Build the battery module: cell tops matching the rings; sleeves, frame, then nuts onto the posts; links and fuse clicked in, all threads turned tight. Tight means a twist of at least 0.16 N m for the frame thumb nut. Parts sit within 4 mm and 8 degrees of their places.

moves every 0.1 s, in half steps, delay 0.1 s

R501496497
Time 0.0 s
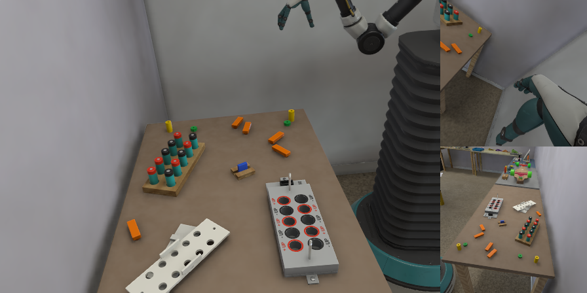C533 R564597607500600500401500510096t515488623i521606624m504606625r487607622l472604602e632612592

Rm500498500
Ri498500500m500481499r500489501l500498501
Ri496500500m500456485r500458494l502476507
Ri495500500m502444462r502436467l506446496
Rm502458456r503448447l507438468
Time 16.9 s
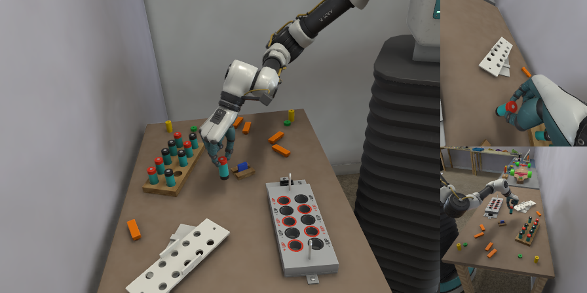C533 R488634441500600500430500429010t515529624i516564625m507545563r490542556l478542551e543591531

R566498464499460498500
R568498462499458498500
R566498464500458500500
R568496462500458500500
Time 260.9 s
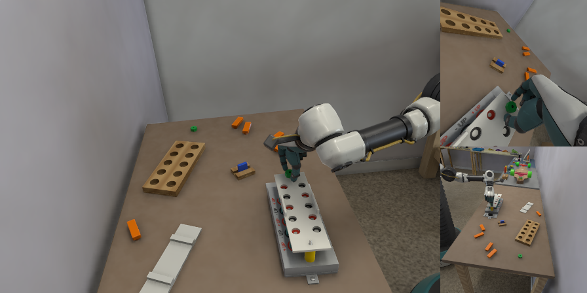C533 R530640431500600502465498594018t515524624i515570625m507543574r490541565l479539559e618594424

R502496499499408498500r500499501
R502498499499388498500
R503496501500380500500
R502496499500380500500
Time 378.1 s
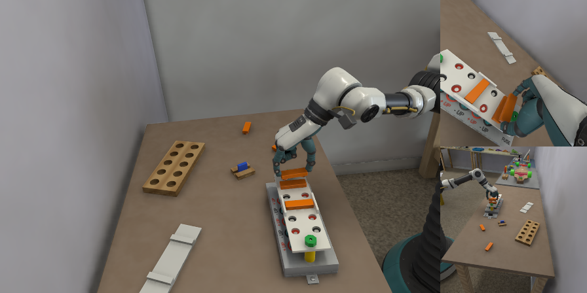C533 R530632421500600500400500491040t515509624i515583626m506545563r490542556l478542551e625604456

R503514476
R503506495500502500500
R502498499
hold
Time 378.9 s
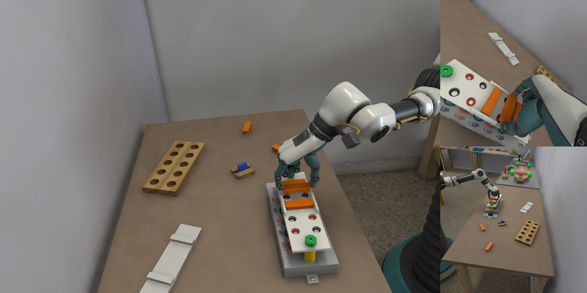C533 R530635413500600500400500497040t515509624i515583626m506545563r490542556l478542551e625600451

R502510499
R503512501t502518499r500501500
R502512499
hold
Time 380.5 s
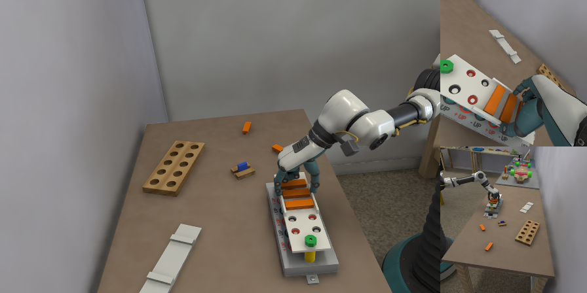C533 R530640413500600500400500497047t515504625i515587626m506545563r490543556l478542551e625601451

Rm500499509r500499504l501498506
R504494499m500500506r500499503l501499504
R506484498t499501500m500501504r500500502l500500503
R507476496m500500502r500500502l500500502
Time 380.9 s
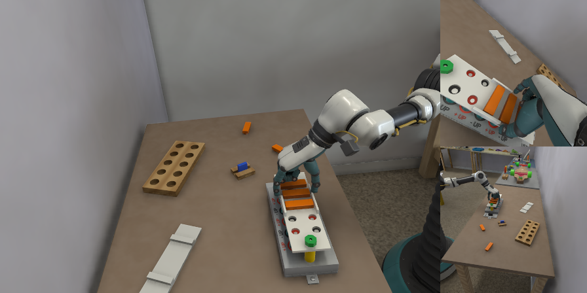C533 R530639413500600500400500497050t515502625i515591626m506543572r490541561l479539557e625601451

R505478496r500500502
Rm500500501r500500502
Rr500500502l501500501
Rt500505500i500496500r500499503
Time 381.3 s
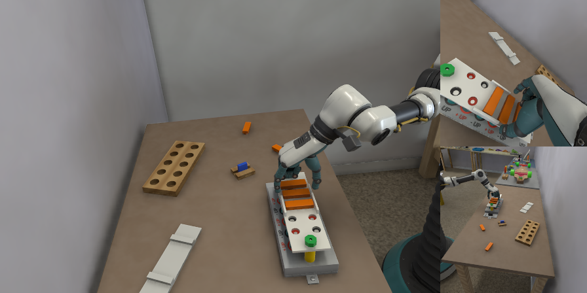C533 R531636412500600500400500497049t515503625i515591626m506543574r490541564l478539558e625600451

Rt500511500i500490500
Ri500490500
Rt500510500i500490500
Rt500501500i500498500
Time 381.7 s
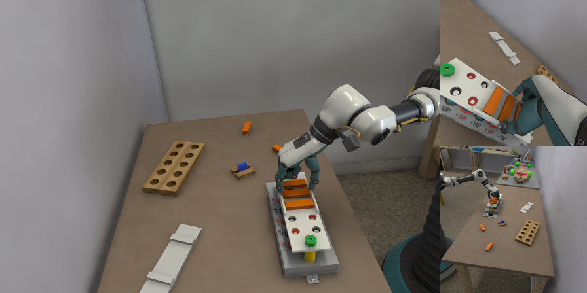C533 R531637412500600500400500497035t515513625i515581626m506544574r490540566l479539559e625600451

Rt501506499i501493499m500500498r500501498l500500499
Rt500502500i500497500m499500500r500501500l500500501
Rt500503500i500497500m500500501
Rt500504500i500495500m500500501r500499500l500500501
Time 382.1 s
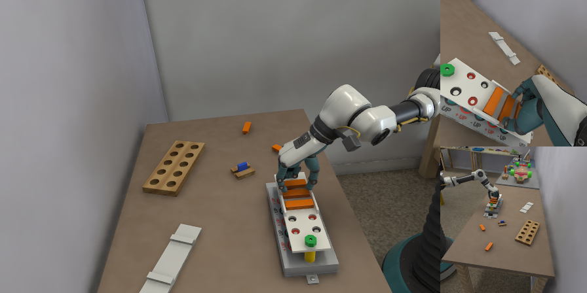C533 R531637412500600500400500497027t515517624i515575625m506544573r490541566l479539559e625600451

Rt500501500i500499500r500499500
R504498499i500501500
R504504499
R504510499r500501500
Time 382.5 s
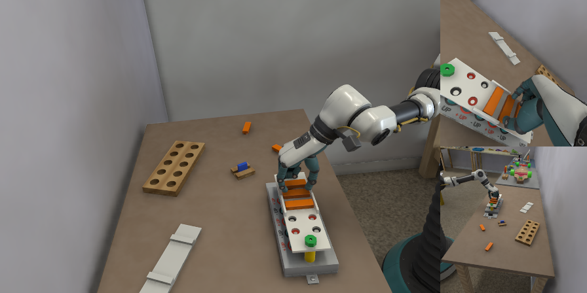C533 R531637412500600500400500497025t515519624i515575626m506544574r490540566l479539560e625600451

R503514501
R503520501
R503526501
R504532501
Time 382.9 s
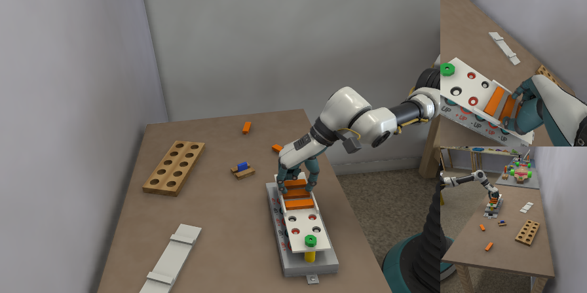C533 R530638412499600500400499497026t515518624i515574625m506544574r490540566l479539560e625600451

R504532501
hold
R504534501t501501500i500502500
hold
Rt502502500
Ri500503501
Ri500502501
R504524501t501506500i500496500m500500499r500500499l500500499
R506512500t501511499i501492499m500500497r500500497l501500497
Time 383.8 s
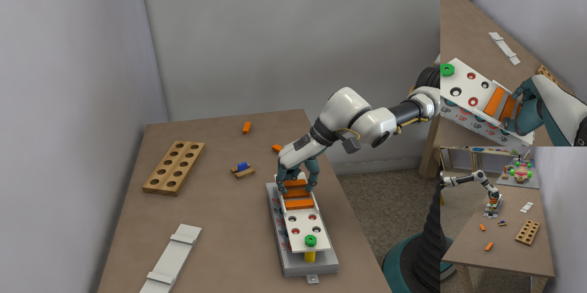C533 R530638412499600499400499497027t514517624i515574625m506544574r490541566l479539560e625600451

R504502501t501509499
R504494501t501507499i501494499m500500497r500500497
R504490501t501502500i500501500
Rt500491501i499510501m500500501r500500501l500500501
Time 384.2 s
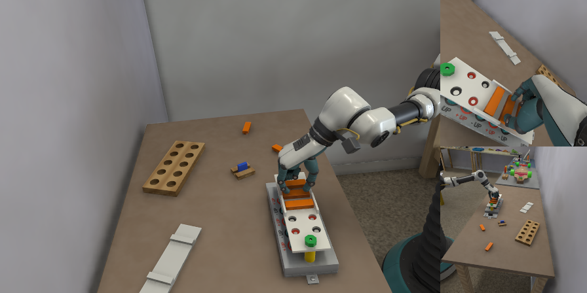C533 R530638412500600500400500497016t515524623i516568624m506544571r490540563l479539557e625600451

Rt500482501i499519501m500500502r500500502l500500502
Rt500480501i500519501m500500504
Ri500513500r500500502l500500502
Rr500500502
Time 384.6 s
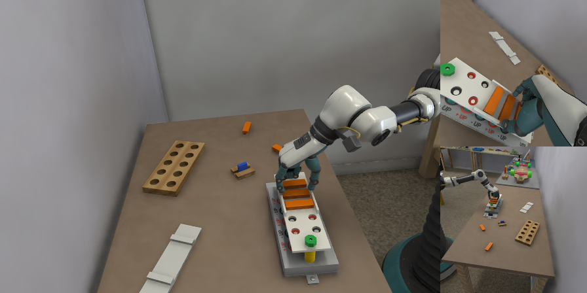C533 R531637412500600500400500497040t515510624i515585626m506543572r490540564l479539558e625600451

hold
hold
R503502501
R503514503
R504518505t500504500i500495500
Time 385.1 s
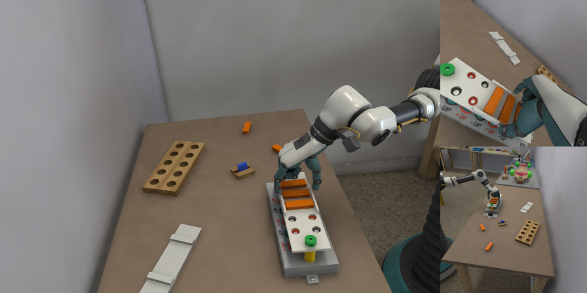C533 R531637412500600500400500497049t515503625i515591625m506544574r490540566l479539560e625600451

R503510503
Rt500504500i500495500
Rt500504500i500499500
hold
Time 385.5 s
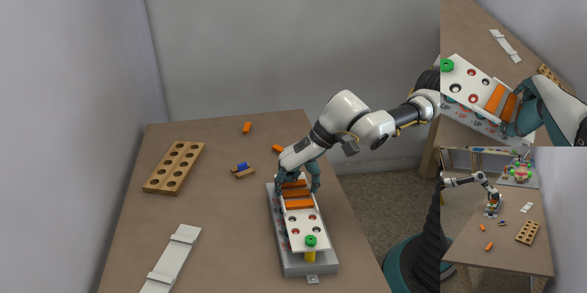C533 R531640413500600500400500497043t515507625i515587625m506544574r490540566l479539560e626601451

Rt500503500
Rt500503500
Rt500503500
Rt500501500i500496500
Rt500508500i501489500m500500498r500500498l500500498
Rt500514499i501483499m500500497r500500497
Rt501517499i502482499m500500497l501500497
Rt501518498i502481498m500500497r500500497
Rm500500497r500500497l501501497
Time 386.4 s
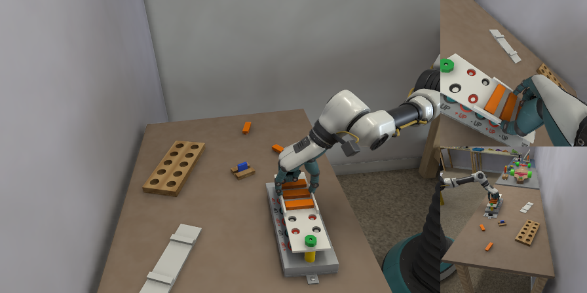C533 R531640413500600500400500497039t515510625i515585625m506544571r490540563l479539557e626601451

Rm500500497
Ri501481498m500500497r500500497l500500498
Rm500500497l500500498
Rm500500497r500501497l500500498
hold
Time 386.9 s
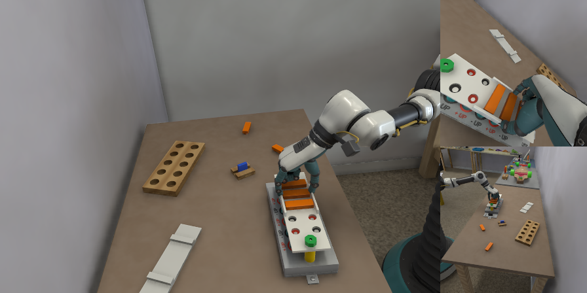C533 R531640413500600500400500497039t515511625i515585625m506544567r490540560l479540554e626601451

Rm500500497r500501498l500501498
R502492499
Rm500501498r499501498
hold
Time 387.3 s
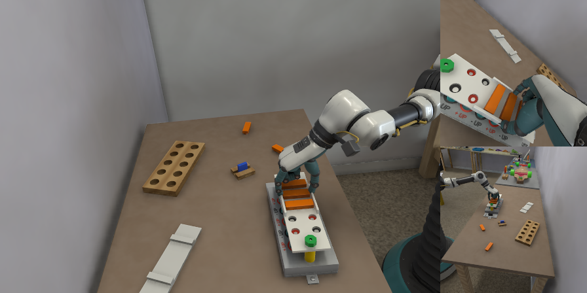C533 R531640413500600500400500497039t515511625i515585625m506544563r490541557l479541552e626601451

hold
R502494499t500509500i500491500
R502496499t500501500i500499500m500499500r501500501
Rt500498500i500502500
R503494501t500496500i500504500
R503484501t500494500i500506500m500500503r500499502l500499502
R504474507500502500500t500497500i500503500m500500505l500498502
R503476530500512500500t500495500i500503500m500500506l500499505
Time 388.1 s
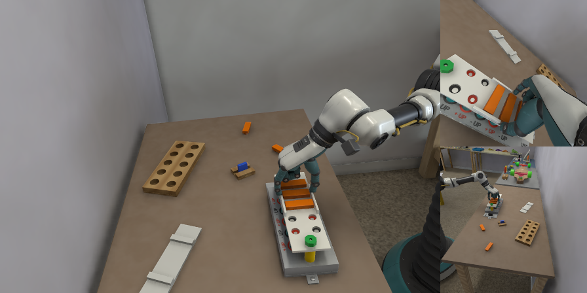C533 R531639413500600500400500497045t515506625i515589625m506544563r491541557l479541552e626601451

R504486560500522500500t500497500m500500506r499499505
R503500587500532500500m500500506l501499503
R503506602500538500500l501499503
R503512608500540500500m500500503r500500502
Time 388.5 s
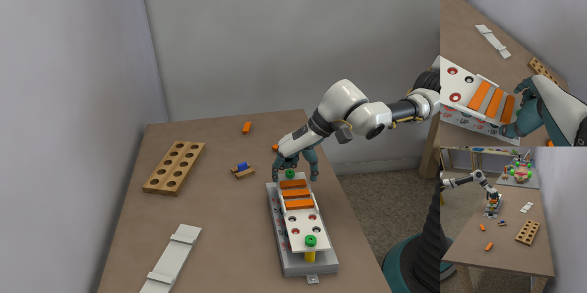C533 R531636423500600500401500510051t515502625i515592625m506543571r490540562l478539557e626604455

R503514608500540500500r500500502
R503516608502540499500r500500502l500500501
R502516606502542499500
R502516606502540499500r500501501
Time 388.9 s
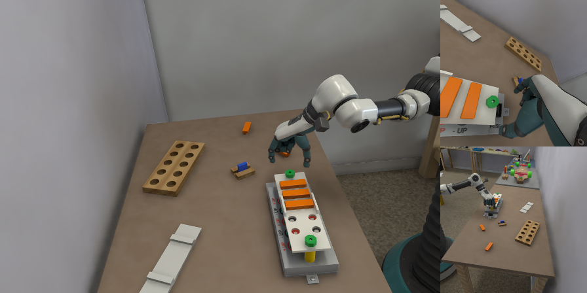C533 R531640445500600499407500537051t515502625i515592625m506543574r490540565l479539559e627611466

R501516609500540500500
R504518610500540500500
R503518608500542500500
R503526602502540499500
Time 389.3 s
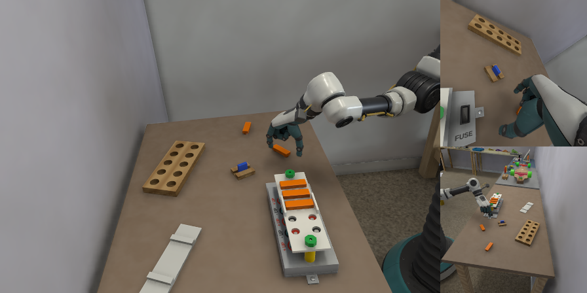C533 R531644466500600499421500561051t515502625i515592625m506543574r490540566l479539559e625614478

R502530592502536499500
R504532564502524499500
R503526535500512500500
R504516511500504500500
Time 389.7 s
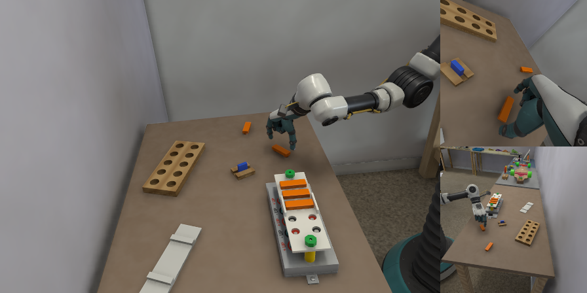C533 R531650484500600500437500578051t515502625i515592625m506543574r490540566l479539559e624615487

hold
hold
hold
R499506498
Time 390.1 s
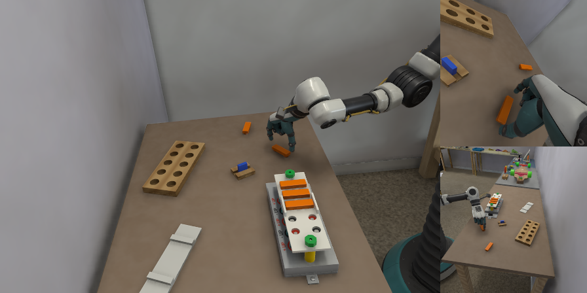C533 R531652486500600500439500579051t515502625i515592625m506543574r490540566l479539559e624615488

R499516496503500501500
R501524497
R501522497
R502512499
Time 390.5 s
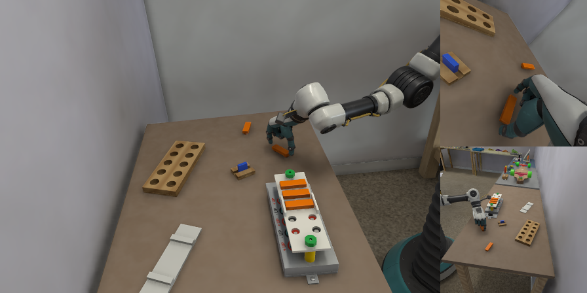C533 R531656485500600501439499579051t515502625i515592625m506543574r490540566l479539559e624615487

R502502499
hold
Rt500503500i500495500
hold
R502498499
Rt500503500i500495500
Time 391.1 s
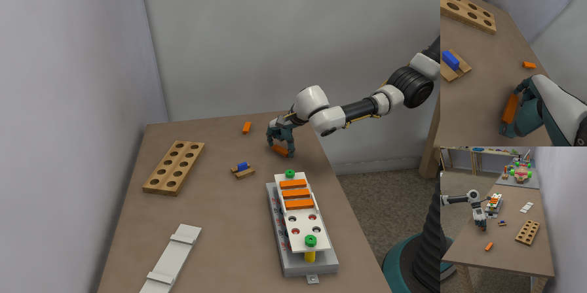C533 R531658485500600501439499579047t515503625i515588625m506543574r490540566l479539559e625615487

Rt500503500i500495500
Ri500495500
Rt500503500i500495500
hold
Rt500510500i501490500m500500498r500500498l500501498
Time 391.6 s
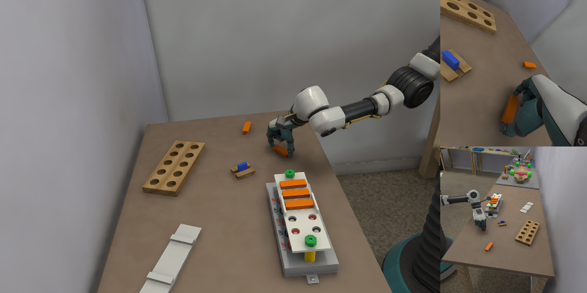C533 R531658485500600501439499579042t515506625i515583625m506543574r490540566l479539559e625615487

Rt501517499i502484498m500500497r500500497l501500497
Rt501517499i502484498m500500497l501501497
Rt501519499i502482498m500500497r500500497l501501497
Rm500500497r500500497
Rm500500497l500500498
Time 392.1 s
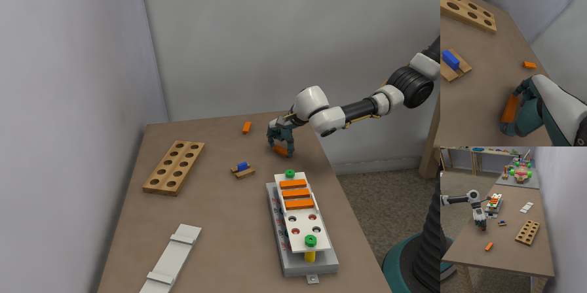C533 R531658485500600501439499579040t515507625i515581625m506544571r490540562l479540556e625615487

Rm500500497r500500497l500500498
hold
R504488499m500500497r500501497l500501498
R503476495
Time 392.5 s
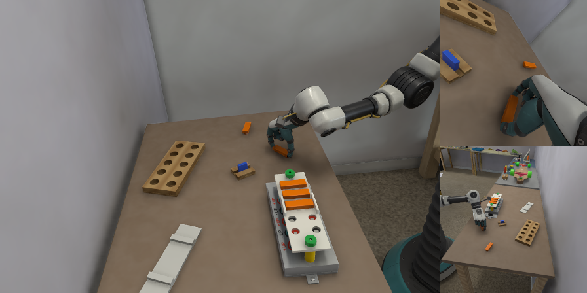C533 R531658485500600501439499579040t515507625i516581626m506544567r490540559l479540553e625615487

R500456481500494500500m500500497l500501498
R498436461500486500500m500501498r500501499
R498420442500478500500
R496414430498474501500
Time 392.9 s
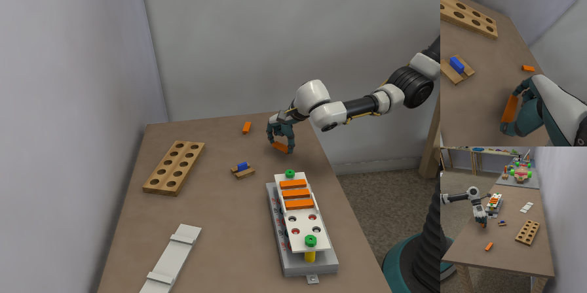C533 R531651482500600501436499576040t515507625i516581626m506544564r490541557l478541551e624614485

R495414426500474500500t502519498m500501499r499501499l500501500
R496420428500474500500
R498432440500478500500
R499450458500484500500
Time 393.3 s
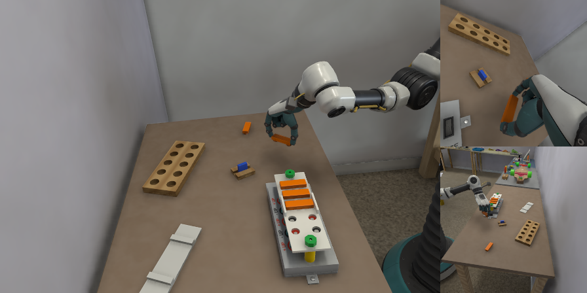C533 R529635468500600501423499564041t516508625i516582626m506545563r490542556l478542551e622611477

R501470477500492500500
R501486491
hold
hold
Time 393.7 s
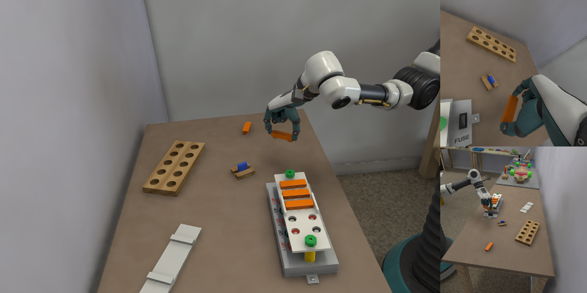C533 R529629462500600501419499558041t516508624i516582626m506545563r490543556l478542551e620609473

hold
B500500501
B500497509
B501491525
B502484542
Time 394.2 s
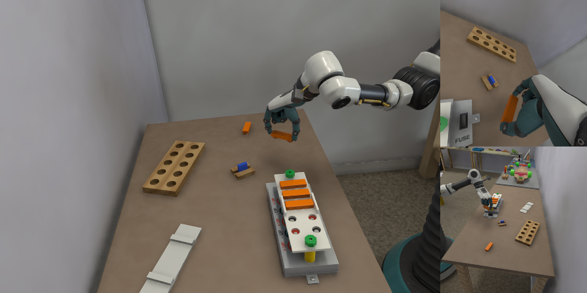C533 R529629461500600501418499558041t516508624i516582626m506545563r490543556l478542551e620609473

B502479556
B503476565
B503475569
B503476566
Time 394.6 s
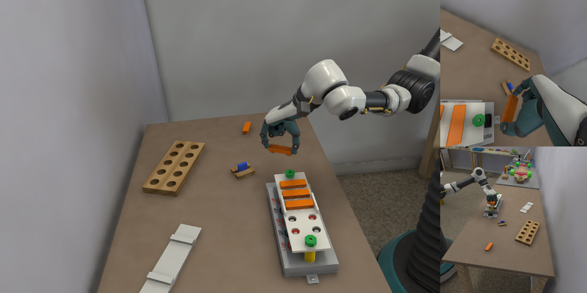C533 R525629442500600500411500545041t516508624i516582626m506545563r490543556l478542551e613609467

B503479558
B502484546
B501490530
hold
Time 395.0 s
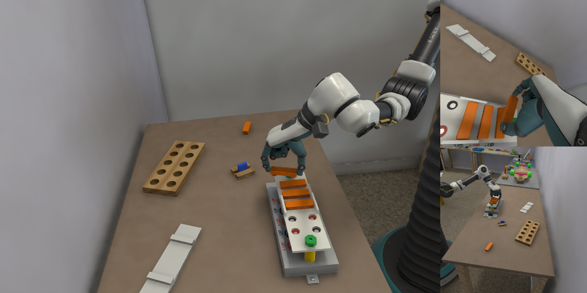C533 R524629419500600500404500529041t516508624i516582626m506545563r490543556l478542551e608609458

R506494500
hold
hold
hold
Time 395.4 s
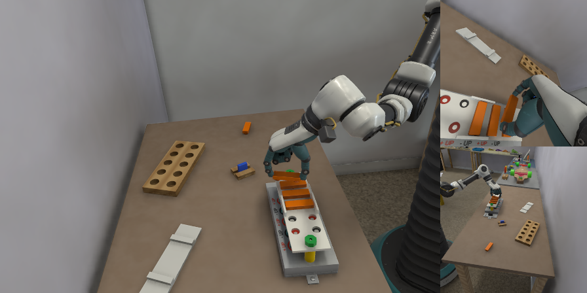C533 R525629416500600501404499527041t516508624i516582626m506545563r490543556l478542551e607609457

hold
hold
hold
hold
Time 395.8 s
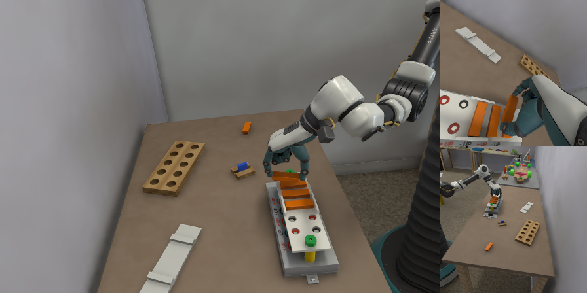C533 R524629416500600500404500527041t516508624i516582626m506545563r490543556l478542551e607609458

hold
hold
R506498487500496500500
R510498472500490500500
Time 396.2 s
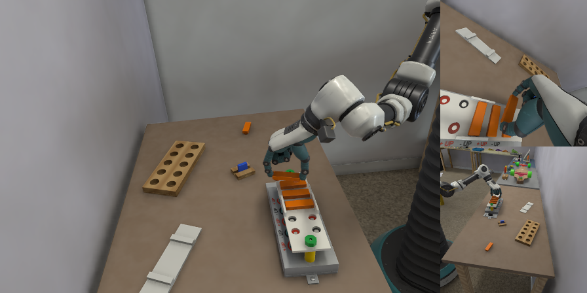C533 R525629416500600500404500527041t516508624i516582626m506545563r490543556l478542551e607609458

R518500444500478500500
R523504421500470500500
R528510409498466501500
R526514412498468501500
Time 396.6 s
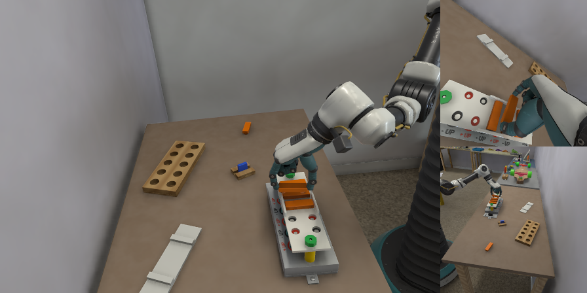C533 R528630404500600501401500512041t516508624i516582626m506545563r490543556l478542551e609607453

R519518441498476501500
R511520469500486500500
R506514492
R504504499
